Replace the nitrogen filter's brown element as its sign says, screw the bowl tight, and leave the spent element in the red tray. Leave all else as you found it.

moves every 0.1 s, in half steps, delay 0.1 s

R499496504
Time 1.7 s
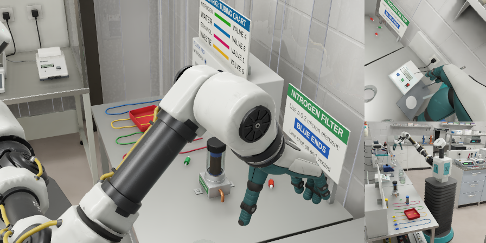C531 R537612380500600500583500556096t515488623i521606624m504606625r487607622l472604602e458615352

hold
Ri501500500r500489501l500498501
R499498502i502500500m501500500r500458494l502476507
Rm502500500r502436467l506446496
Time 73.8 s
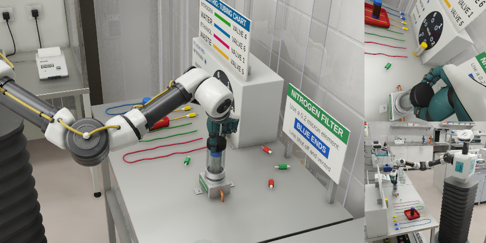C531 R527675518500600499540501591046t515517624i525578625m506577625r490543556l478542551e448642468

R496502500500580500500
R496502500500582500500
R496502500500588500500
R497502501500592500500
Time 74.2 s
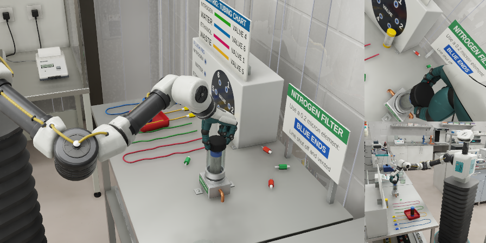C531 R527675518500600500585500552046t515517624i525578625m506577625r490543556l478542551e443644459

R497502501500602500500
R498502499498608499500
R498502499497612501500
R498502499497612501500
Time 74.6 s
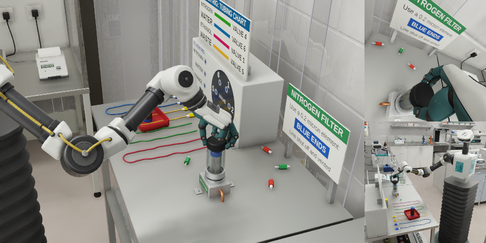C531 R527675517500600501598500478046t516516624i525577625m506577625r490543556l478542551e441659478

R498502499498612499500
R498502499498610499500t502536489i497482496m500484495
R498502499497600501500
R496502499497590501500
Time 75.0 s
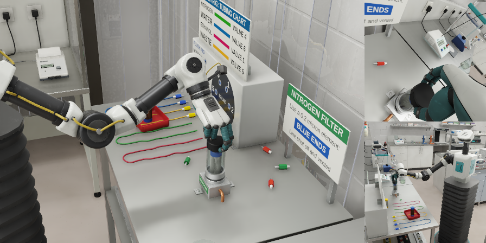C531 R527675518500600501552500414046t515516624i524577625m506577625r490543556l478542551e443658507

R496500500498576499500
R496500499498558499500t504538488i498482496m500483495
R496500499500534500500
R494500498500516500500
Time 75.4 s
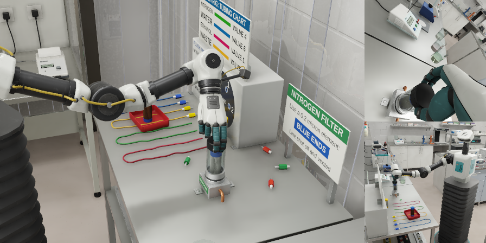C531 R527675518500600500505500400046t514516624i524577625m506577625r490543556l478542551e449644521

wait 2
Rt504529493i498486498m500487497
Rt501510499i499495500m500495499
R496502499500498500500t500499500i500501500m500501500
R496502499500490500500t500497500i500503500m500503500
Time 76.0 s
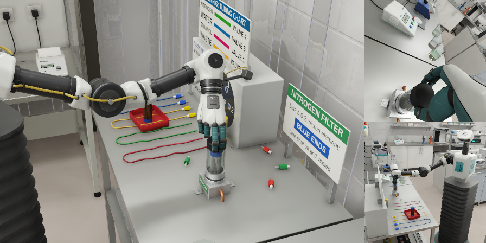C531 R527675518500600500501500400048t514515624i524577625m506577625r490543556l478542551e450641522

R496500500499466502500t500496500i500505500m500505500
R496498500500442500500t500490500i500512500m500512500r500500503l501498502
R496496499500426500500t500492500i500508500m500509500r500499504l500499503
R494494498500414500500t501496500i500504500m500504500r500498507l501498506
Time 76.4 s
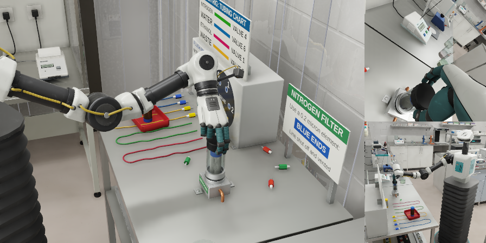C531 R527676518500600500532500405063t514508624i524586626m506585625r490542557l478541552e447650517

R496494499501402498500t501501500i500499500m500499500r500499504l500499503
R496494500500394500500r500500504
R497494501500392500500r500500502l501499503
R497494501500390500500l501499503
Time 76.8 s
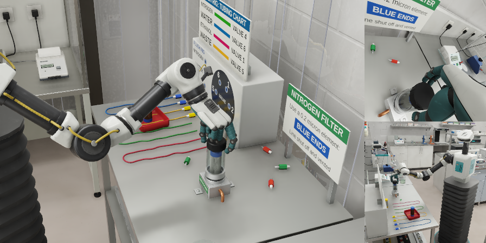C531 R527676517500600499588500453065t515507624i524587625m506587625r490541563l478540556e441661497

R497494501502390501500r500500502
R497494501504392501500l500500502
R497492503504396501500r500500502
R497492503502406501500r500499501
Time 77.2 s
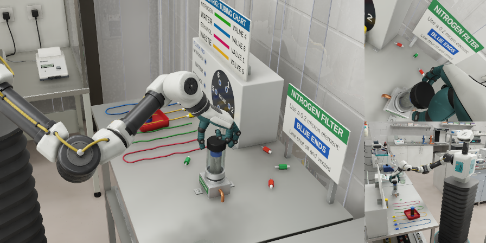C531 R527676517500600498594501533065t515507624i524587625m506587625r490541565l479539559e441653467

R500492500503418499500
R502494501504424501500
R503494499502424501500
R500494500502422501500
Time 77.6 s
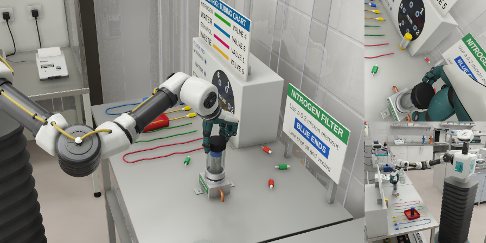C531 R527675518500600499557501582065t515507624i524587625m506587625r490540566l479539560e444642460

R498494499500422500500
R497494501500424500500
R497496503500434500500
R494496504500460500500
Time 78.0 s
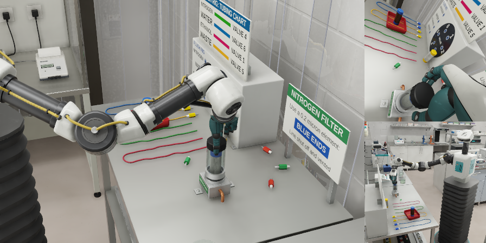C531 R527675517500600500503500600065t515507624i524586625m506587625r490540566l479539560e451641476

hold
hold
hold
hold
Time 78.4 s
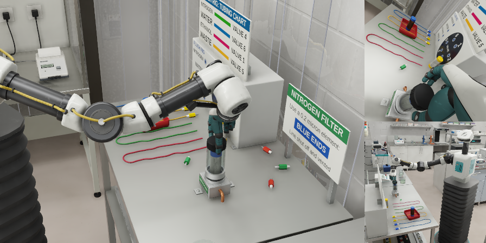C531 R527675518500600500492500600065t515507624i524586625m506587625r490540566l479539560e454638484

Rt500507500i500493500m500493500
Rt500512500i500488500m500488500
Rt500512500i500488500m500488500
Rt500504500i500498500m500498500
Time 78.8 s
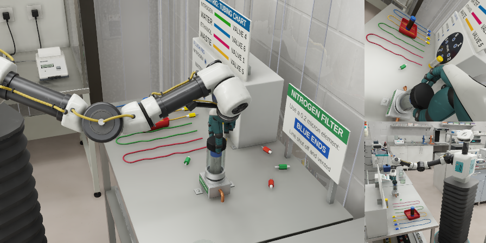C531 R527675518500600500492500600050t515514625i524579626m506579625r490540566l479539560e454638484

R496496499500502500500t501519497i499493499m500493498r500500498l500501498
R496496499500506500500t503535491i498485497m500485495r500500497l501500497
R496496499501520498500t504541486i498480495m499481493
R496496499501538498500t504539487r500500497l501500497
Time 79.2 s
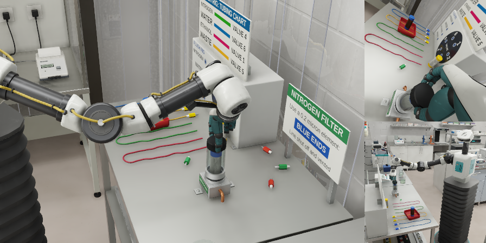C531 R527675518499600500496500600047t515516624i524578625m506578625r490540564l479539558e454638483

R496496499500558500500t504542486i497477495m499477493r500500497
R496496499500572500500l500500498
R496496500501580498500t503538488i497478496m500479494r500500497l500500498
R496496500501580498500t503534490i498481496m500482495l500500498
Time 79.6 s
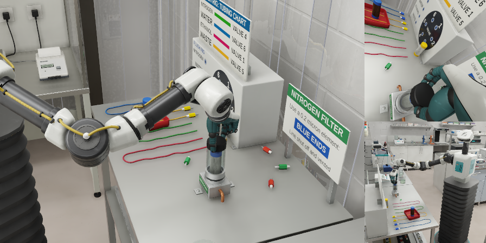C531 R527675518500600499541501591046t515517624i524578625m505578625r491540561l479539555e448642467

R496496500500578500500t502529492i498484497m500485496r499500497l500501498
R497496501500582500500t503525494i499486497m500486496r499501498l500501498
R497496501500588500500t503522495i499487498m500487497
R498496499500592500500t502521496r500501499l500501498
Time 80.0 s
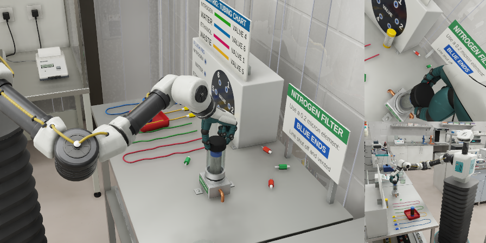C531 R527675518500600500586500552046t515517624i524578625m506578625r490540558l479540553e442644459

R498496499498600499500m500488497r500501499
R498496499498608499500t502525495i498486498m500487497r500501499l500501499
R498496499498612499500t502529493i497485497m500485496r500501499
R496496499498612499500t502533491i497484496m500484495r500502499
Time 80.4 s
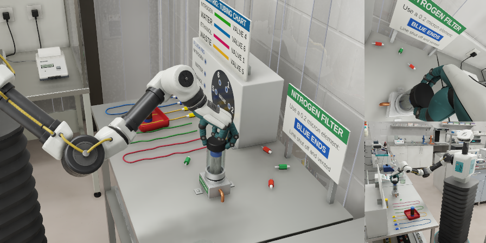C531 R527675518500600501598500478047t515516625i525577626m506577625r490541557l478541551e441659479

R496496499497610501500
R496496499497606501500t503534491i498483497
R496496500498598499500t503535490i498483497m500484495
R496496500498590499500
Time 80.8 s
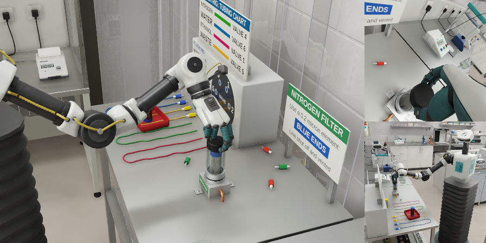C531 R527675518500600500551500414046t515516624i524577625m506577625r490543556l478541551e443658508

R496496499498574499500t503534491
R496496499500552500500t503532492i498484497m500485496
R494494498500534500500t503531492i498485497
Rt503529493i498486497m500486496
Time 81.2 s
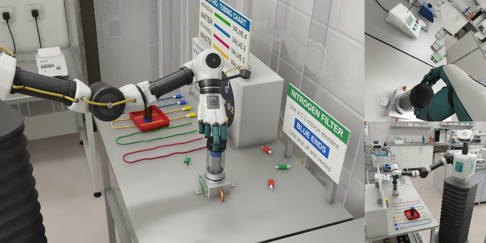C531 R527675518500600500504500400046t515516624i524577625m506577625r490543556l478541551e449644521

Rt503527493m500487496
Rt503527494i498487498
Rt503526494
R496496500t501514498i499494499m500494498
Rt499500500i500499500m500500501
R496494500500498500500t500498500i500502500m500502500
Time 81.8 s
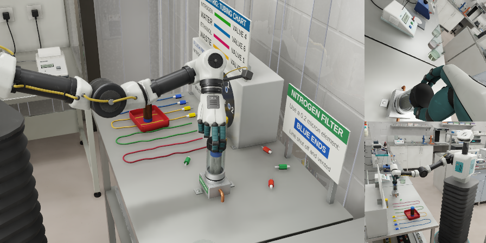C531 R527675518500600500501500400047t515515624i524577626m506578625r490543556l478541551e450641522

R496496499500496500500t500496500i500504500m500504500
R496496499500480500500t500490499i500510499m500510499r500499502l500499501
R496496500501452498500i499509500r500497503l501497503
R496496500501432498500t500495500i499505500m500504500r500498506l501498505
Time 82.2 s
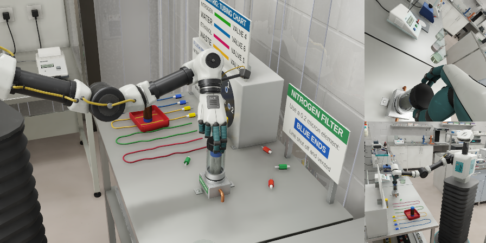C531 R527675518500600500513500401061t515509624i524584625m506585625r490542557l478541551e449644521

R496496499500416500500t500500501r500499504l500499503
R496496499500402500500i500499500l500500502
R496498499500394500500t500502500i500499500r500500502l500501503
R498496499500390500500
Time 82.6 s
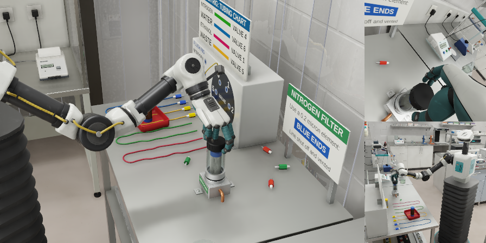C531 R527675518500600500572500430066t515506625i524587625m506586625r490541561l478539555e443659506

R498494499500390500500r500500502l500501503
R497494501500390500500r500500502l500500502
R497496503502392501500r500500502
R497496503504394501500r500500502
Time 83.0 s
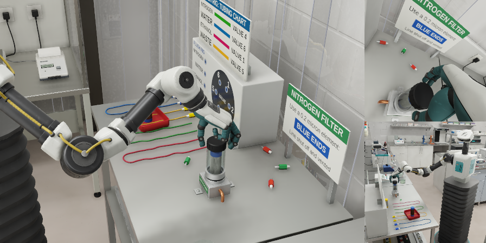C531 R527675517500600498600500506064t515507624i524587625m506586625r490541564l478540559e441659477

R497494501504400501500
R499492502502414501500l501499500
R502494501502420501500
R502496501502424501500
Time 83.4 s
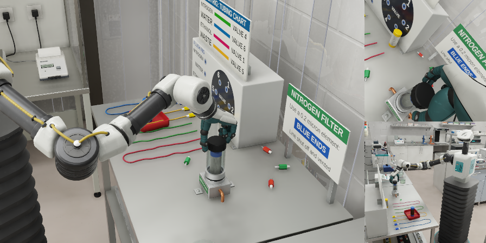C531 R527675518500600498571501570064t515507624i524587625m506586625r490541566l479539559e443644459

R501496498502424501500
R498496499502422501500
R497496501501424498500
R497496503501428498500
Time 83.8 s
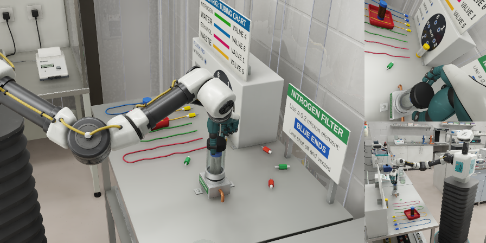C531 R527675517500600500521500598064t515507624i524587625m506586625r490540566l479539559e449642469

R495496502500450500500
hold
R494496498
hold
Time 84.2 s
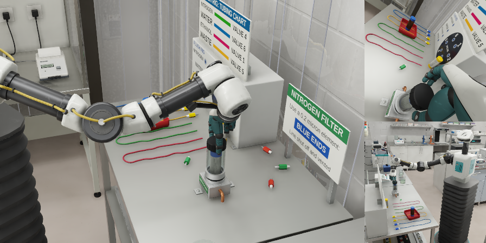C531 R527675518500600500492500600064t515507624i524587625m506586625r490540566l479539559e454638483

hold
hold
R497496503t500510500i500491500m500490500
Rt500512500i500488500m500488500
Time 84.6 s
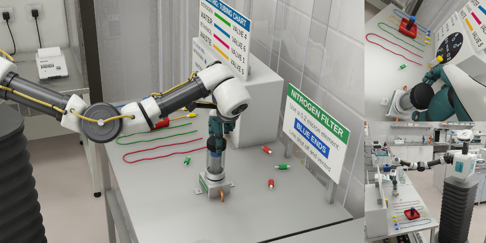C531 R527675518500600500492500600064t515508624i524586625m506586625r490540566l479539559e454638483

Rt500511500i500488500m500489500
Rt500508499i500498500m500498499
Rt502524496i499492499m500491497r500500497l500501498
R494496498500504500500t503539488i498484496m499484494
R496496499500520500500t504541487i498482496m499482494l501500497
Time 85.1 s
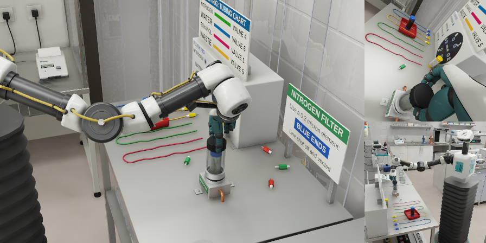C531 R527675518500600500493500600048t515515624i524578626m506578625r490540565l479539559e454638483

R496496500498538499500t504543485i498478495m499477493r500500497l501500498
R496496499499560497500i498477495l501500498
R496496499501574498500t504541486i498478495m500478493r500500497l500500498
R496496499500578500500t503536489i498481496m500481494r500500497l500500498
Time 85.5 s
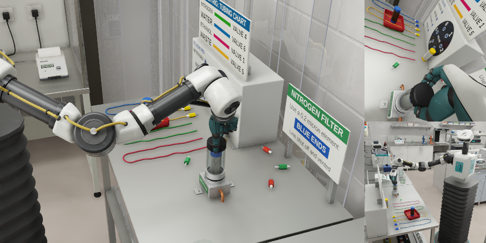C531 R527675517500600499520501598046t515517624i524578625m506578625r490540561l479540556e450642472

R496496500502580501500t503531491i498483497m500483495l500500498
R497496501501578498500t503527493i498486497m500485496r500501497l500501498
R497496501501582498500t503525495i498487498m500487497l500501498
R497496501500588500500t503523495r499501498
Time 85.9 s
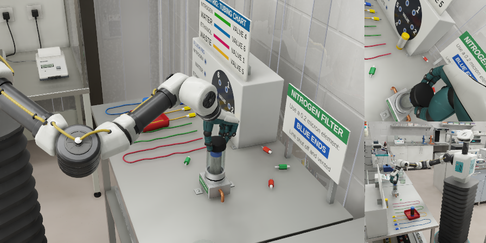C531 R527675518500600499571500570046t515517624i524578625m506578625r491540558l479540553e443643459

R497496501500592500500i498488498r499501499l500501499
R497496501500600500500l500501499
R500496500500608500500t503529493i498485498m500484496r500501499
R500496500500612500500t503535490i498482496m500482494r500502499
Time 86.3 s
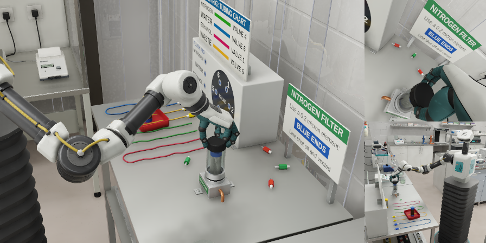C531 R527675518500600500600500509047t516516624i524578625m506578625r490542557l478541552e441656471

R497496501498612499500t503538488i498482496m499482494
R497496501497610501500t503537489
R497496501497608501500m499483495
R498496499497598501500t503535490i498484497m500484495
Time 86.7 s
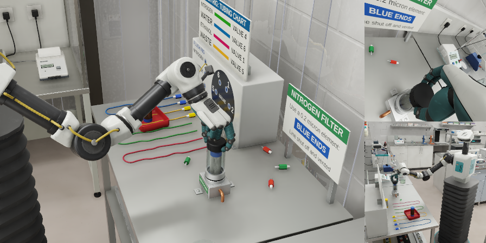C531 R527676518500600501574500432046t515516624i524577625m506577625r490543556l478542551e442660502

R496496499498588499500t504534491
R496496499498574499500t504530492i499486497m501486496
R496496499500554500500t504528493i499487498m500487496
R496496499500534500500t504527494i499488498m500488497
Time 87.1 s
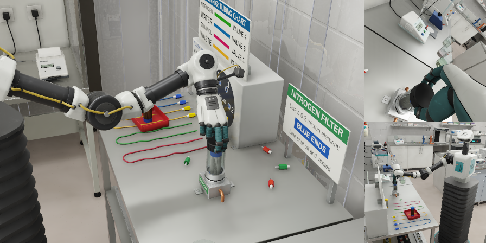C531 R527676518501600500516500401046t514516624i524577625m506577625r490543556l478542551e448647519

hold
R496496499499504502500
hold
hold
